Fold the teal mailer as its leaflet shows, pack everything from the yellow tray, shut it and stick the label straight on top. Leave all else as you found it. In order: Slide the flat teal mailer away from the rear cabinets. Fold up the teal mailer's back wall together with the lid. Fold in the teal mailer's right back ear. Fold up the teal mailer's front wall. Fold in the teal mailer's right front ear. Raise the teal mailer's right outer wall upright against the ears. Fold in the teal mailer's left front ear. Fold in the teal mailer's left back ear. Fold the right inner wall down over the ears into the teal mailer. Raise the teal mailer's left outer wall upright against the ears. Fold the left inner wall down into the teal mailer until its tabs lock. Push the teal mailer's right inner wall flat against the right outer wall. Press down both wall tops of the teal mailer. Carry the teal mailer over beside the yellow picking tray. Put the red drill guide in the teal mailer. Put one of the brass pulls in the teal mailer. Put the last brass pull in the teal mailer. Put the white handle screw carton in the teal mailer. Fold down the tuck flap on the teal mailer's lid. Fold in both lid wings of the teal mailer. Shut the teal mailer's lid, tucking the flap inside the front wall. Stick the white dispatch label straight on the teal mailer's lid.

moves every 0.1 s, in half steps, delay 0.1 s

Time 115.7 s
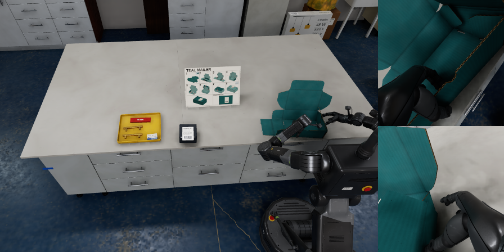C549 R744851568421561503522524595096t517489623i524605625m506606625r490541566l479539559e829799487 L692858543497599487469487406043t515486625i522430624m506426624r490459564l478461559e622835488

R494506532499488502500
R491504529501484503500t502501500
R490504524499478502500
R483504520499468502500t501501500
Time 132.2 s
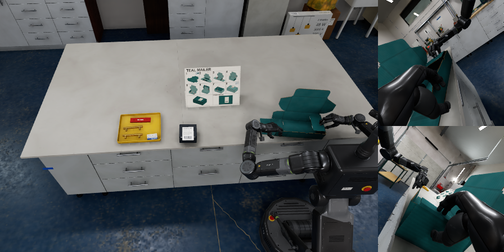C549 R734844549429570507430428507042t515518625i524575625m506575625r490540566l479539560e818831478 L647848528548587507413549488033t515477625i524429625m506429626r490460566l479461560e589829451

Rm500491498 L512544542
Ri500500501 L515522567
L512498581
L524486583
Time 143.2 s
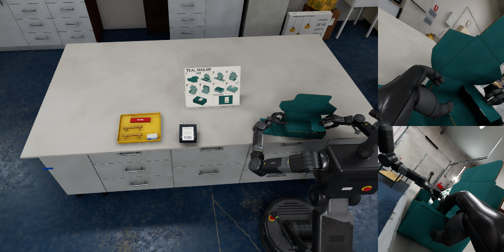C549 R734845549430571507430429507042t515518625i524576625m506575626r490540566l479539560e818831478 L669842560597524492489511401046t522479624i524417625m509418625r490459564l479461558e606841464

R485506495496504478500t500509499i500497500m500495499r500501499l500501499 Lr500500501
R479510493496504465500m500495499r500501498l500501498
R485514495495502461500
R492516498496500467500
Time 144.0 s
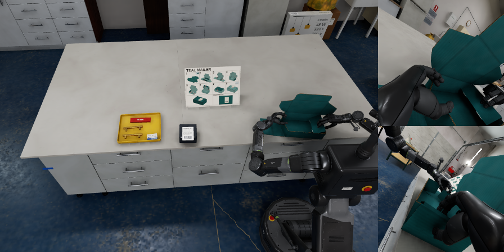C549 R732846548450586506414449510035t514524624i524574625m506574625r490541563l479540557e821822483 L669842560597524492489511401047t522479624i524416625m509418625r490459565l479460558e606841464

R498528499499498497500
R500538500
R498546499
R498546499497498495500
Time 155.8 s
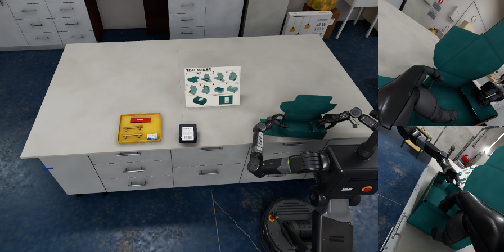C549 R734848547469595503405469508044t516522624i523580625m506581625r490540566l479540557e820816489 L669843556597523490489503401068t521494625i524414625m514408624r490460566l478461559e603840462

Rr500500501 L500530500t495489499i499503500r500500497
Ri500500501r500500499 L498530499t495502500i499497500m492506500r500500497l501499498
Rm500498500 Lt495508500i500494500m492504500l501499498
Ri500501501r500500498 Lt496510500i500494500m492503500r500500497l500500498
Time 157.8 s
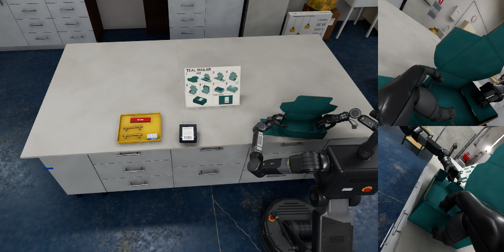C549 R734850547473596505404472508038t515523624i523577625m507576625r490541558l479539558e820816489 L669843556597523490489503401067t521492625i525414626m514407625r490459565l479460558e604840462

Rt500504500m500501500
Rt500504500
Rt500504500
Rt500503500
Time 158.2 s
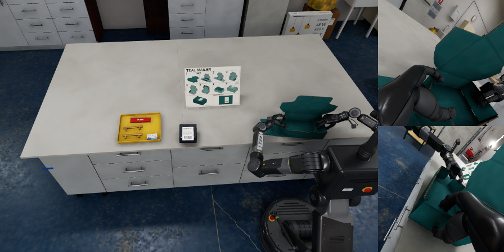C549 R734850547477597506403477508037t515527624i523578625m507578625r490541559l479539560e820814490 L669843556597524490489502401067t521492625i525414626m514407625r490459565l479460558e604840462

Rt500503500
Rt500503500
Rt500503500
hold
R492532498t500503500
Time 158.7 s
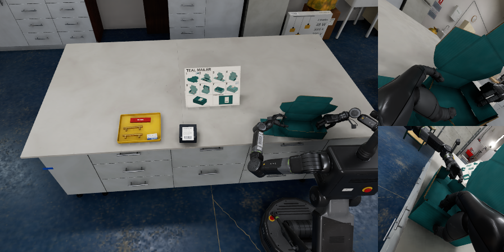C549 R734850547477597506403476508032t515531624i523578625m507578625r490541559l479539560e820815490 L669843556597524490489502401067t521492625i525414626m514407625r490459565l479460558e604840462

R479512500t501511496i500494499m499494499r500500506l500501499
R471500499t503526489i499486498m499486497r500500503l501500498
R477500499490498497500t505539480i498480496m499481494r499501500l501500497
R486500498t506542479i499486497m500487496r499501498l501501497
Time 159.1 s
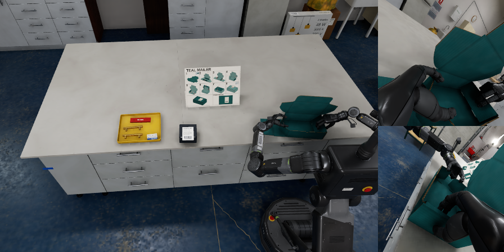C549 R733850547479598503403479509025t515530624i523570624m506570623r490541561l479539558e819814491 L670843557597524490489503401067t521493625i525414626m514409625r490459565l479460558e604840462

R492500500t506544478i499490498m500492498r500501498l501501497
R494500500r500501498
R496500501t505541478r500501498l500500498
R496500501l500500498
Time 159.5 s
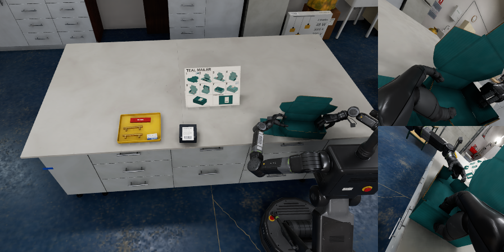C549 R733850547481598502402480508013t515535624i522562623m506562622r490544559l479540555e819813492 L669843557597524490489502401066t522492625i525414626m514409625r490459565l479460558e603840462

R497500501l500500498
R499500502l500501498
R501500503l500501498
R503500503
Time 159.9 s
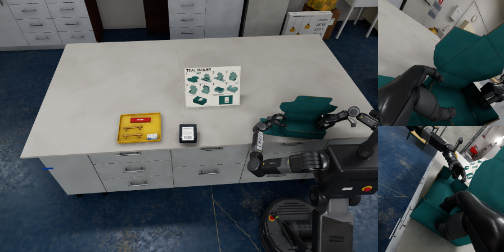C549 R734850547480598502402480508011t515537623i522563623m506563622r489545558l479540553e819813491 L669843557597524490489502401067t522492625i525413626m514408625r490459565l479460558e603840462

R501500503t505540478i499488496m500490497l500501499
Rl500501499
hold
hold
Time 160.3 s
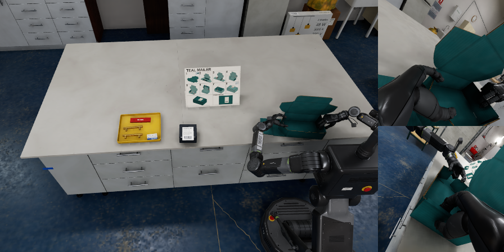C549 R735850547480598502402480508008t515540623i522563624m506563623r489545558l478541551e820813491 L669843557597524490489502401067t522492625i525413626m514408625r490459565l479460558e603840462

R498514499497504503500t503531484i499490497m499492497r500499499
R499526497497506503500t501513495i500496499m500497499r500499500
R495534496t500499500i500501500m500501500r500500501
R490540497i500502500r500499500
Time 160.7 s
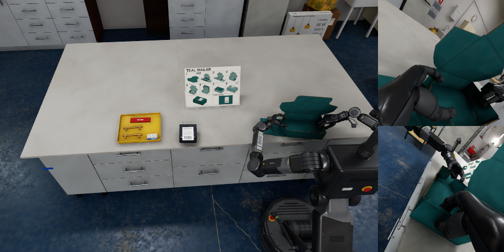C549 R734850547479598504403479510010t515538624i523563624m506563623r489546559l478542551e820814490 L669843557597524490489502401067t522492625i525413626m514408625r490459565l479460558e603840462

R486542498t500500499i500502500m500502500r500500501
R486542498t500501499i500502500m500502500r500500501
R489542496
hold
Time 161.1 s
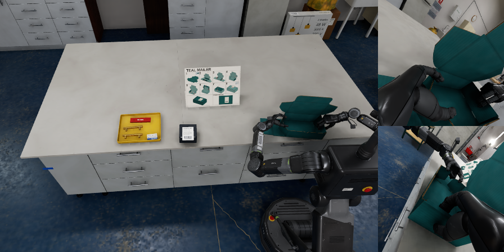C549 R733850547478597505403477511019t515532624i523566624m507566624r490544556l478542551e820814490 L669843556597524490489502401067t522492625i525413626m514408625r490459565l479460558e604840462

Rt500506499r500501503
Rt500507498
Rt500509498r499502504
R491530495t500501500i501499502m500503502r500496511l501497509
R489510496i501504501r500496510
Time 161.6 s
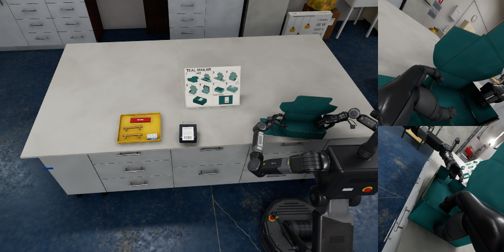C549 R733850547478597506403477511021t515531624i523567624m507567624r490544556l478542551e820814490 L669843556597524490489502401067t522492625i525413626m514408625r490459565l479460558e604840462

R488502498t501516495i500496499m499495499r500497508l501499506
R494502498t504532487i499487496m499486495r500500502l500501499
R498504499t506543479i498481494m499481492r500501498l501500497
R498504499t507542478i498486495m500487494l501500497
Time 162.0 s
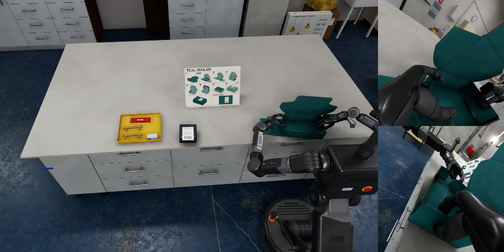C549 R732849547479598503403479511020t514530625i523564624m506564624r490541562l479539558e819814491 L669843557597524490489502401067t522492625i525413626m514408625r490459565l479460558e603840462

R500504500t507543478i499491497m500491497r500501498l501501498
R502504501t507542478r500501498l500501498
R502502501l500500498
R500502500i499491497m499491496r500500498l500500498
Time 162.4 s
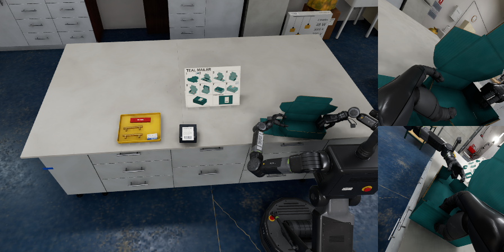C549 R733850546480598503403480510008t514535624i523558623m506558622r490544560l479540555e820814491 L669843557597524490489502401067t522492625i525413626m514408625r490459565l479460558e603840462

Rt506539478i498490496l500501498
Rl500501498
hold
R499506502t504530486i499492497m500492497
R499518502t501511497i500497499m500497499
R500530500t500499500i500501500m500501500r500500501l500500501
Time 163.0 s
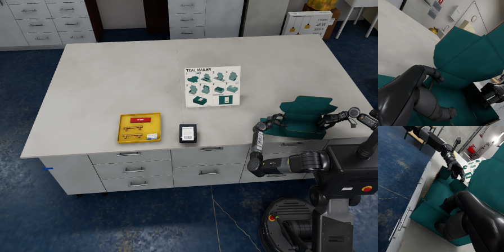C549 R734850546479598502403479510008t514536624i522559623m506559623r490545558l478541552e820814491 L669843557597524490489502401067t522492625i525413626m514408625r490459565l479460558e603840462

R499536502t500499500i500502500r500500501
R497540501t500499499i500502500m500502500r500500501
R494542500t500499499i500502500m500502500
R492542500t500499499i500503500m500503500
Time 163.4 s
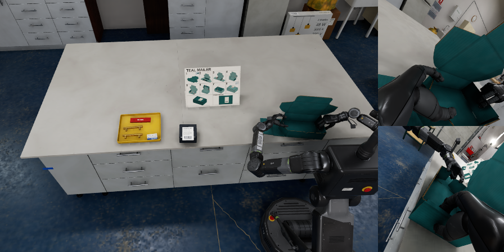C549 R733850546478597504403477510015t514532624i522562624m506561623r490545557l478541552e820814490 L669843556597524490489502401067t522492625i525413626m514407625r490459565l479460558e604840462

R494542500r500500502
Rt500502499r500501503
Rt501500500i501504502m500504502r500496511l501498507
Rt501503500m500502502
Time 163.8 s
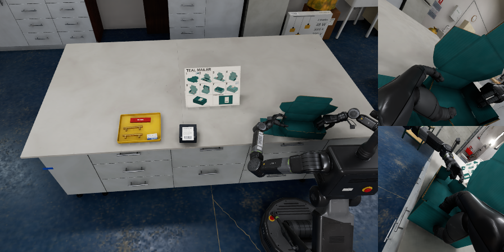C549 R732850547478597506403477510021t514528624i522565624m506565623r490544555l478541552e819815490 L669843556597524490489502401067t522492625i525413626m514407625r490459565l479460558e604840462

Rt501510498i501500500m500498500r500497509l501499504
Rt502518495i500494498m500493497r500500505l500501498
Rt502519494i499493498m500492497r500502502l501501497
Rt502517495r500502501
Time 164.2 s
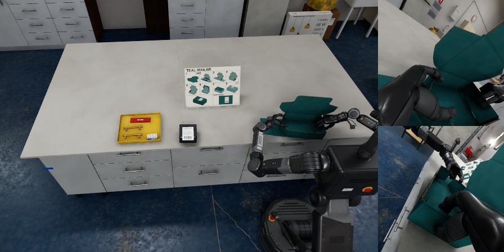C549 R732850547478597506403477510021t515529624i523566624m506566624r490541557l479539557e820815490 L669843556597524490489502401067t522492625i525413626m514407625r490459565l479460558e604840463

Rt501515496i500498500m500497499r500501501l501501498
Rt501513497m500499500r500500501l500500498
R496534499t502519494i500498499m500497499l500500498
R492516498t504532487i499491497m500491496r500499502l500501498
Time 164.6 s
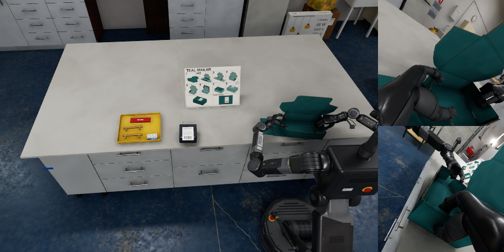C549 R732850547479598506403478510018t515529624i523563624m506562623r490544555l479540555e819814491 L669843556597524490489502401067t522492625i525413626m514407625r490459565l479460558e604840463

R492500500t505540481i498487495m499486494l500501498
R492498500r500499501
R494500500t506541480i499491497m500490496l500501498
R496500501t506541479
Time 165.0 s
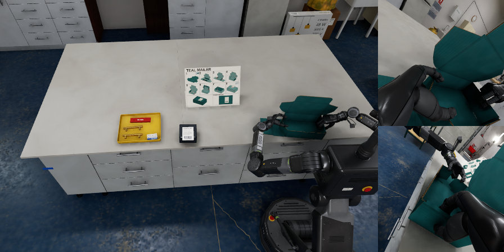C549 R733850546480598503403480510009t514532624i522556622m505556621r490544556l478541552e819814491 L669843557597524490489502401067t522492625i525413626m514408625r490459565l479460558e604840462

R500500500
R502500501i499491497r500499499
R506502500
Rm498490495
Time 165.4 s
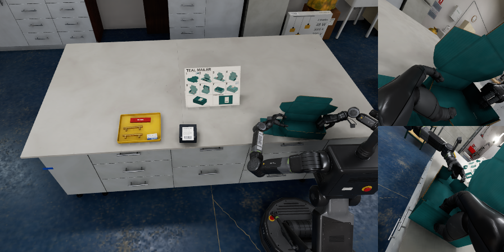C549 R733850546480598503403480510008t514533624i523557623m507556622r490544557l478542551e820814491 L669843557597524490489502401067t522492625i525413626m514408625r490459565l479460558e603840462

R504502501497502501500i498490495m498489494
Rt506538480i498489495
hold
Rt505535483i499490496m500489494r500499499
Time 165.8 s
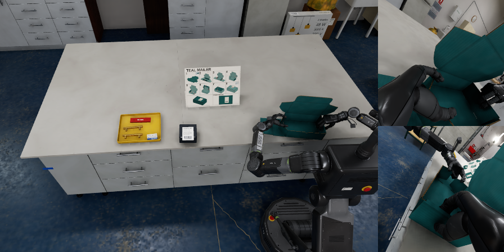C549 R733850546480598502403480510008t515534624i522558623m505557623r490544557l478542551e820814491 L669843557597524490489502401067t522493625i525413626m514408625r490459565l479460558e603840462

R503512503t502517494i500495498m500495498r500499500
R504526501t500499500i500501500m500500501r500500501
R503534503m500501500r500500501
R501538503t500499500i500502500m500502500
R497540501t500499499i500502500m500502499
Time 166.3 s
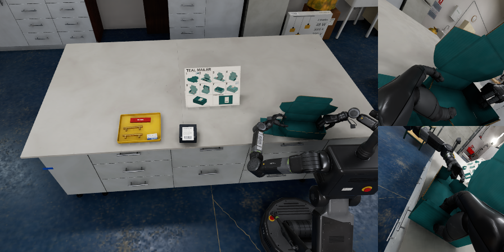C549 R733850546479598504403478510012t515531624i522559623m505558623r490544556l478542551e820814490 L669843556597524490489502401068t522492625i525413626m514407625r490459565l479460558e604840462

R495542503t500499499i500503500m500503500r500500501
R496540501t500499499i500501500m500501500
Ri500499500
R500540500t499502499i500497500r500500502
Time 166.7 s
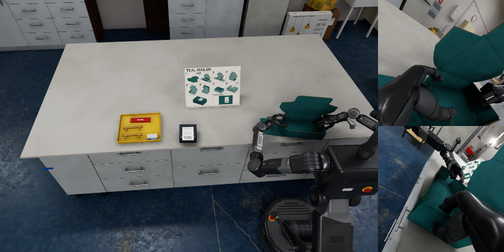C549 R732850547478597506403478510018t515528624i522561623m505561623r490544554l478542551e819815490 L669843556597524490489502401068t522492625i525412626m514407625r490459565l479460558e604840462

hold
Rr500500503
R500532500t500499501i501504502m501501502r500497513l501497509
R498514499i502502502m501500502
R496500501t500499501i501500502m501499502
R497500501i501497501m500496501r499500508
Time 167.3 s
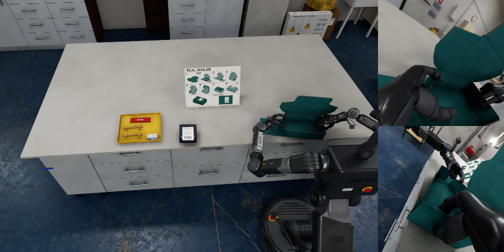C549 R732850546479598505403478510020t515526624i523561625m506561625r491540558l479539557e819814491 L669843557597523490489502401068t522492625i525413626m514407625r490459565l479460558e604840463

R500504500t501512497i499496498m500496498r499500504
R504506499t503528491i498490496m499490495r500501500l500501498
R506506500t505541482i497484492m499484490r500500497l501500497
R508506500t505540481i497485493r500500497l501500497
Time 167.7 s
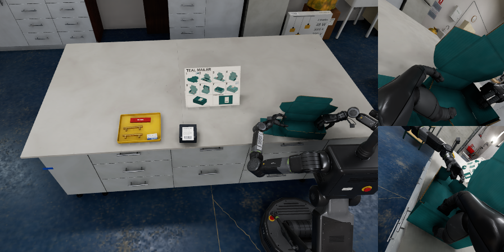C549 R732849546479598503403479511015t515528624i523558624m506558624r490541564l479539559e819814491 L669843557597524490489503401067t522492625i525413626m514408625r490459565l479460558e603840462

R506506500t506539481i498486494m499487493r500501498l501501497
R506504502i498485494m499486493r500501497l501500498
Rl500500498
Rt505536482m500485492r500501497l500500498
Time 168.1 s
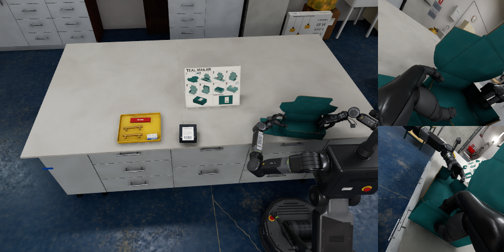C549 R733849546480598503403479510007t515534623i524556624m505556623r490543560l479540555e820814491 L669843557597524490489503401067t522493625i525413626m514408625r490459565l479460558e603840462

Rt504535482i496484493l500500498
Rt503532485i496486493
R503514499t501515494i498494497m497493497 Lt493501499
R503528499t500499500i501500500m499500500r500499501l500500501 Lr500500499
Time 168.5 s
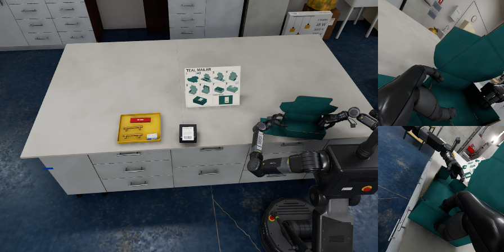C549 R733849546479598502403479511006t515534623i523556624m509555623r490544558l479539553e820814491 L669843557597524490489503401068t522493625i525413626m514408625r490459565l479460558e603840462

R502536501i501501500m500501500
R500540500t500499500i501502500m501502500 Lt493502500
R496542499t500499500i500502500m501502500 Lt493503500
R494542500t500498499i500504500m501504500r500500502
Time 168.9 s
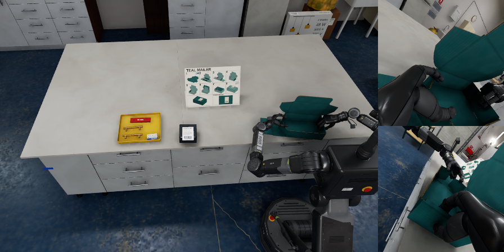C549 R733850547478597505403478510011t516531624i525557624m509557623r490544556l478539554e820814490 L669843556597524490489502401067t522491625i525412626m514407625r490459564l479460558e604840462

Ri500503500m501503500
Rt500500499r500499503 Lr500500501
R499540497
R499540497r500499504
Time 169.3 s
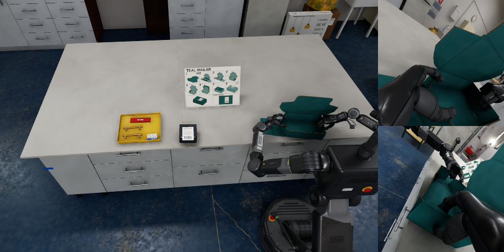C549 R732850547478597506403478510018t516528623i525561624m510561624r490543554l478539554e819815490 L669843556597524490489502401067t522492625i525412626m514407625r490460564l479460558e604840462

Rr500499505
R499534497t499498502i499500502m496498502r500497513l500500506
R497516497i499499502m496497502r500497512
R494502498t499498501i499498501
R496502499i500494500m499495500 Ll500501500
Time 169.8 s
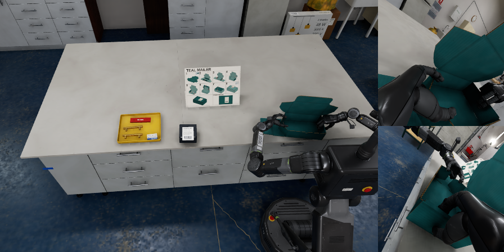C549 R732850547479598505403478511019t515526625i524561626m507559625r491540558l478539558e819814491 L669843557597524490489502401067t522492625i525413626m514407625r490460565l479460558e604840462

R500504500i500494500m500494500l501500500
R504506499i500494500
R506506500t500504499m500499499
R508508500t501516496i498493497m500495496r500501500l500500499
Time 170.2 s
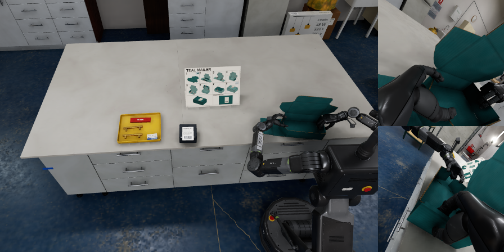C549 R732849546479598503403479511014t515525625i524555626m506553626r490540564l479539560e819814491 L669843557597524490489503401067t522492625i525413626m514408625r490460565l478461558e603840462

R508508500t503530490i497488494m499488493r500501498l500500497
Rt505538483i495481490m498482489r500500497
Rt505537483i495480490m498481489r500500497
Rt505536482i494479489m498480488r500500497l501501498
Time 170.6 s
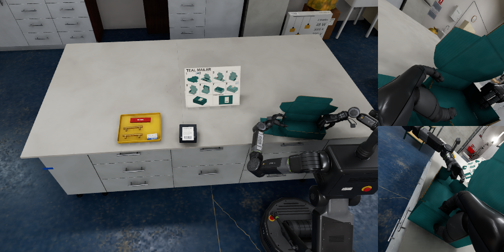C549 R733849546479598502403479510006t515533623i524553625m507554625r490541563l479539557e820814491 L669843557597523490489503401068t522493625i525413626m514408625r490460565l478461558e603840462

Rr500500497l501501498
Rl501501498
R506516502r500501497l500500498
R506528502
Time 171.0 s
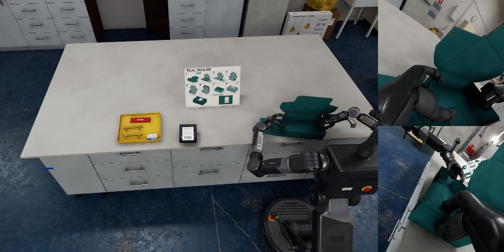C549 R733849546479598502403479511005t515534623i525553625m506554625r490541559l479540555e820814491 L669843557597523490489503401068t522493625i525413626m514408625r490460565l478461558e603840462

R506536502r499501497l500500498
R506544502t504533485i494482491m499482490
R506546502t502516495i497492497m500492496r500500499
Rt500499500i499500500m499500500r501500501l500500501
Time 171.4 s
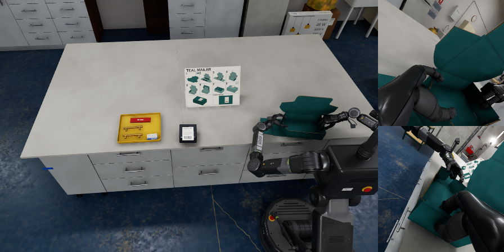C549 R733850546478597503403477511005t516534623i526554625m506554625r490542557l479540552e820814490 L669843556597524490489502401068t522492625i525412626m514407625r490460565l478461558e604840462

R506546500i499501500m499501500
Rt500498500i500501500m499501500
Rt500499500i500502500m500502500
Rt500499500i500502500m500502500
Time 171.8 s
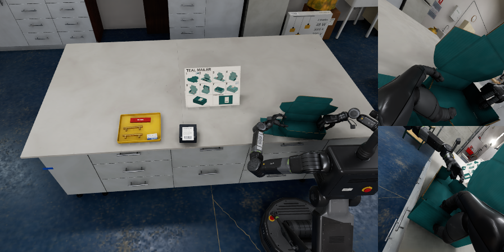C549 R733850546478597505403478510010t516531623i525556626m505556625r491543555l478540553e820814490 L669843556597523490489502401068t522492625i525412626m514407625r490460565l478461558e604840463

Rt499499500
Rr499499503
Rr499499504
hold
Rr500499505
R507538498 Lt493494500i499505500m492510500
R505518497t500501500r500498505 L504532499t494485499i499509499m492515499r500500499l501499499
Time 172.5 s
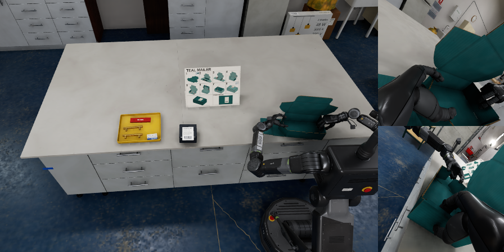C549 R733850546478597506403478510013t515529623i525558626m505558625r490543555l478540553e820814490 L669843556597523490489502401068t522492625i525412626m514407625r490460565l478461558e604840463

R503506497489502496500t500502501i498495500m501497500r500497512l501499506 Lt495475497i498514499m492519498r500500497l501499498
R501506496t500503501i498493500m501495500r500498510 Lt496478496i499511499m492518498l501499497
R499512497t500503501i498498499m501500500 L501532496t496493499i499503500m492511500r500500497
R498524499t500505500 Lt496507501i500496500m493507500r500500497l500500498
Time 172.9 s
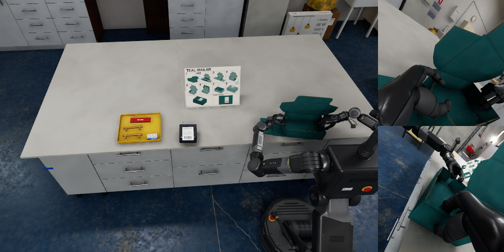C549 R733849546479598504403479512011t515531624i525557627m506557626r490540563l479539558e820814490 L670844557597524490489503401036t520471623i523426625m514415624r490460562l479460556e604840462

R500536500t500505500r500500503 Lt496513502i500493501m493504501l500500498
R501544498t500506498i499492498m500495498r500500503 Lt496514502i500493501m493504501r500500497l500500498
R501550498t501517494i498487496m499490496r500500501l500500498 Lt496513501i500494500m492504500r500499498l500499498
R501550498t503526489i497483494m499486493r500501499 Lt495512501i500495500l500499499
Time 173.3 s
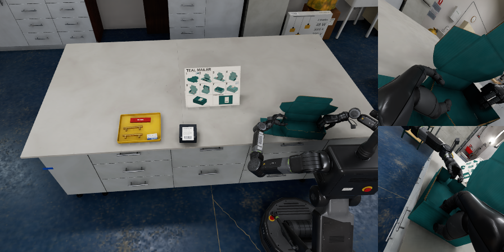C549 R733849546478597505403478512009t515533625i524556626m507557626r490540562l479539559e821814490 L670843557597524490489503401044t520476624i523422625m514412625r490460559l479460554e604840462

Rt503528488i496484493m499487493r500501498l501500497 Lt494510500m492505500r499499501l500500501
Rr500501498 Lt494509500i500496500r499500502l500501502
R503548497l501501498 Lm493505501r500500503l500501503
Rr500500499l500501498 Lt493507500r500500503
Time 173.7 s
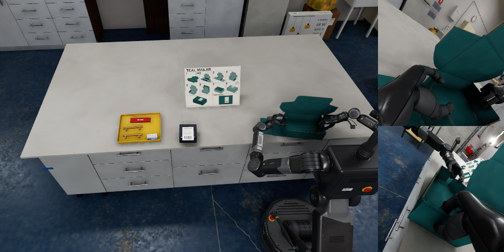C549 R733850546479598505403478511006t515533624i523554625m507554624r490544558l479539556e820814490 L669843557597523490489503401053t522483624i524419625m514411625r490459559l478460554e604840463

Rl500500498 Lt493507500r500500503l501500502
Rr500499499l500500498 Ll501500502
hold
Rt502526490i498487494m498490495l500500498 Lr500501501
R503532497t501512497i499494498m499495498r500499500l500500499
